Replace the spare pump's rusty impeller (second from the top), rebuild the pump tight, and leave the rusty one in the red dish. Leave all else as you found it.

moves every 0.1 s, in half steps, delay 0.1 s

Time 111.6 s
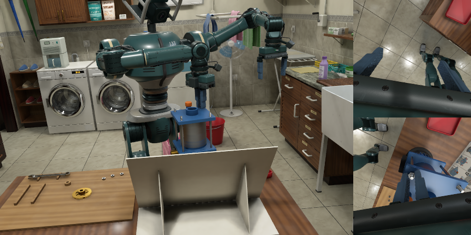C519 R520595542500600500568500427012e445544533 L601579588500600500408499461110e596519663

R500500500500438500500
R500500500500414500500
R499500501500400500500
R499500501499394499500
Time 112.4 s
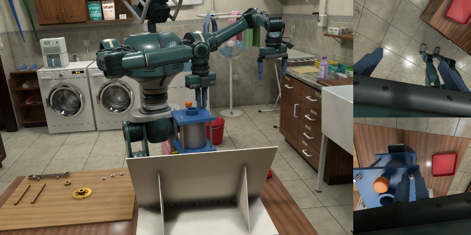C519 R520595542500600500588500548012e446545533 L601579588499600500408499461110e596519663

R494498500500396500500
R494500500500396500500
R493500498499396501500
R493500498499394501500
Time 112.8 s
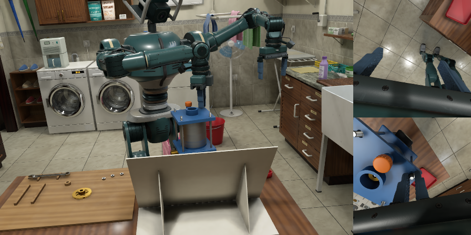C519 R521595542501600500529500596012e446546533 L601579588499600500408499461110e596519663

R493500498499396501500
R492500497499396501500
R493498496499396501500
R493498496499398501500
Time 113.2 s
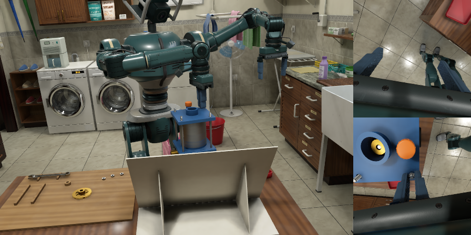C519 R521595543500600501452500588012e446547533 L601579588499600500408499461110e596519663

R492500494497398500500
R493500493497398500500
R493500493497396500500
R495500491497394500500
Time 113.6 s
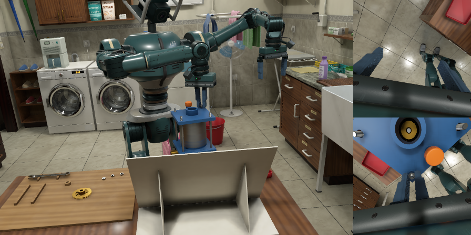C519 R520595543500600501404500529012e446547533 L601579588499600500408499461110e596519663

R496498493497396500500
R496498493497398500500
R497498491497398500500
R499498493497396500500
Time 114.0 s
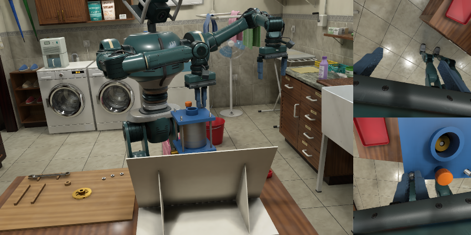C519 R520595543500600501412500453012e446548533 L601579588499600500408499461110e596519663

R499498493499396499500
R499498493499398499500
R500498494499420499500
R500498494499460499500
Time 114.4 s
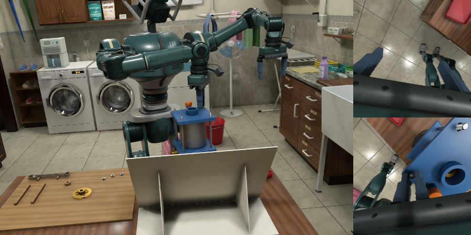C519 R520595543500600501469501405012e446548533 L601579588500600500408499461110e596519663

hold
hold
R500500500500500500500
hold
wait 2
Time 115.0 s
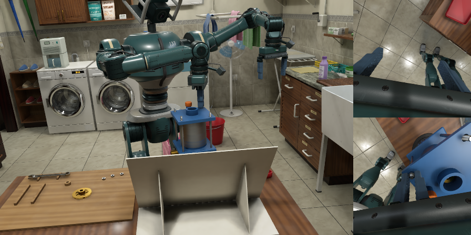C519 R520595542500600501479501402012e446548533 L601579588500600500408500461110e596519663

R500500497499526499510
R501500496499554499507
R500500497500580500500
R500500500501600501500
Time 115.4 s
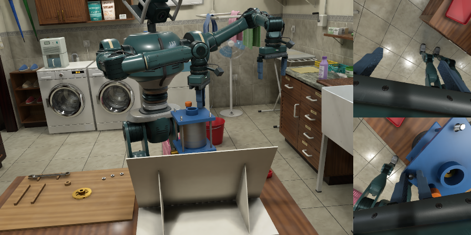C519 R520595542500600500454500411019e446548533 L601579588500600500408500461110e596519663

R500500500501610501500
R500500500500612500500
R500500500500610500500
R500498500501610501500
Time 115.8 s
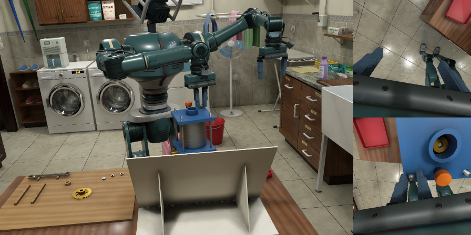C519 R520595542500600500404500473019e446548533 L601579588500600500408499461110e596519663

R500498500501612501500
R500500500500610500500
R500500500500610500500
R501500499500610500500
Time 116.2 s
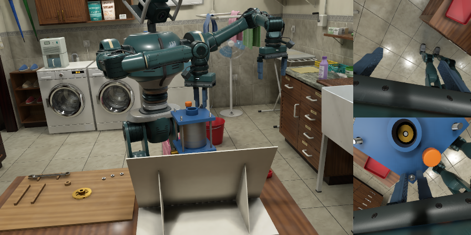C519 R520595542500600500415500553019e446547533 L601579588500600500408499461110e596519663

R501500499500612500500
R500500500500610500500
R500500500501610501500
R500500500501610501500
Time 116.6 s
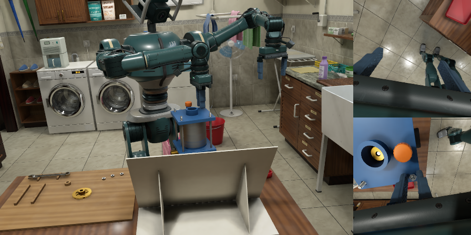C519 R520595542500600500483500599019e446547533 L601579588500600500408499461110e596519663

R500500500500612500500
R499500501500612500500
R499500501501612501500
R500500500501612501500
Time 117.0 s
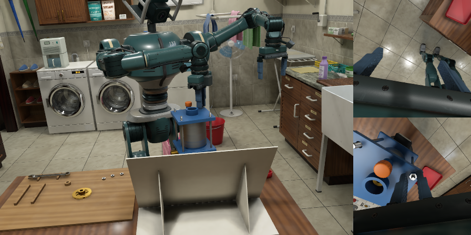C519 R520594542500600500562500578019e445546533 L601579588500600500408499461110e596519663

R501500499500610500500
R500500500500612500500
R500500500500610500500
R500500500501610501500
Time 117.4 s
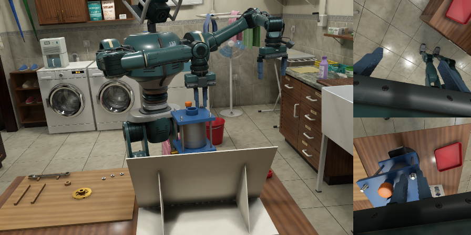C519 R520595542500600500600500507019e445545533 L601579588500600500408499461110e596519663

R500500500501612501500
R500500500500604500500
R500500500500564500500
R500500500501522501500
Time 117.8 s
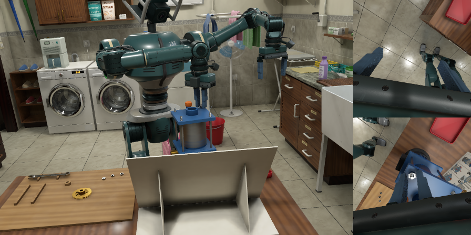C519 R520595542501600500576499435019e445544533 L601579588500600500408499461110e596519663

R500500500
R500500500500500500500
hold
R500500500500496500481
R500500500500476500500
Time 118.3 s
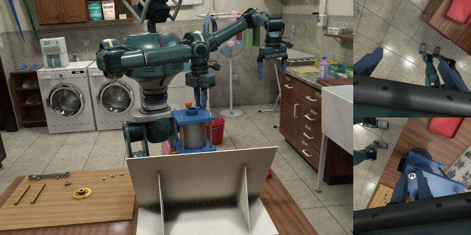C519 R520594542500600500574500432019e445544533 L601579588500600500408500461110e596519663

R500500500500450500500
R500500500500422500500
R499500501500400500500
R499500501499390499500
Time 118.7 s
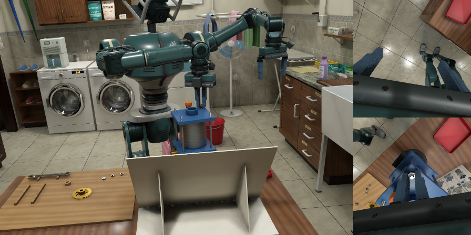C519 R520594542500600500596500471012e446544533 L601579588500600500408499461110e596519663

R499500501499390499500
R496500501500386500500
R496500501500388500500
R496500501500390500500
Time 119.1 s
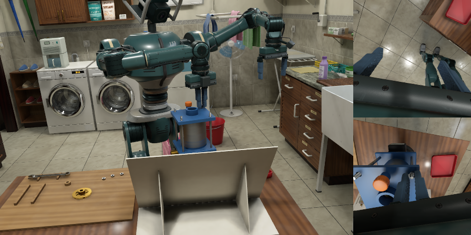C519 R520594542500600500586500552012e446545533 L601579588499600500408499461110e596519663

R494500500500390500500
R494500500500388500500
R493500498499388501500
R493500498499388501500
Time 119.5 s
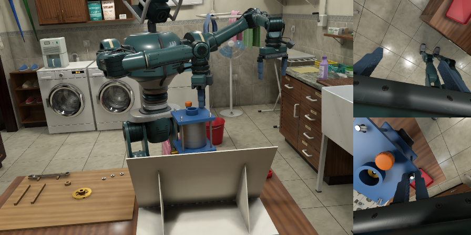C519 R521594542501600500520500598012e446546533 L601579588499600500408499461110e596519663

R492500497499388501500
R493500496499390501500
R493500496499390501500
R493500496497388500500
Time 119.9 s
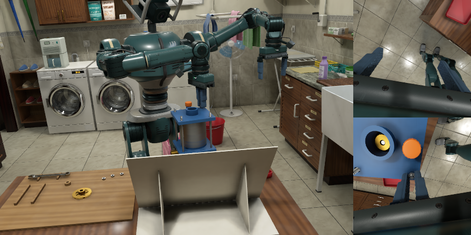C519 R520594543500600501440500580012e446547533 L601579588499600500408499461110e596519663

R494500494497390500500
R494500494497390500500
R496500493497390500500
R496500493497388500500
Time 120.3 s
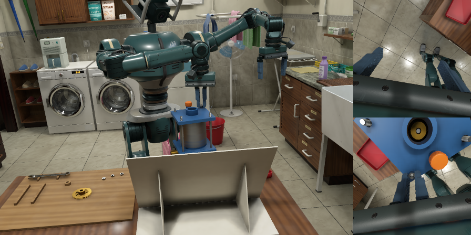C519 R520594543500600501400500510012e446547533 L601579588499600500408499461110e596519663

R496500493497388500500
R497500491499390499500
R499500493499390499500
R499500493499390499500
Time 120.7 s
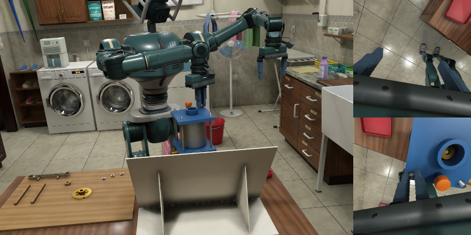C519 R520594543500600501426500432012e446548533 L601579588500600500408499461110e596519663

R500500494499396499500
R500500494499436499500
hold
hold
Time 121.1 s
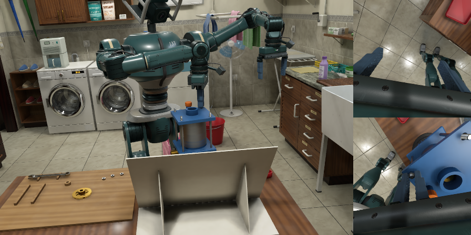C519 R520594542500600501478501402012e446548533 L601579588500600500408499461110e596519663

hold
R501500496499526499510
R501500496497554500507
R501500496499580501500
